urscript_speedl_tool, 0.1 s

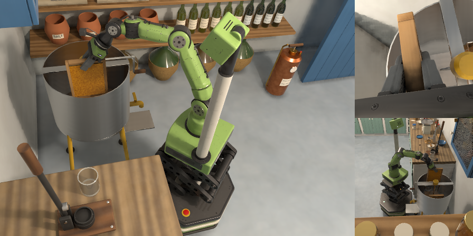R -294 970 1068, -60 79 -16, -27 -1 96, 28. Camera 2001, 8 77 64, 99 -11 0

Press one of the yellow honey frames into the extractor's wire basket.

speedl(in_tool([0.000, 0.000, 0.000, 0.00, 0.00, 0.00]), a=5)
rq_move(254)
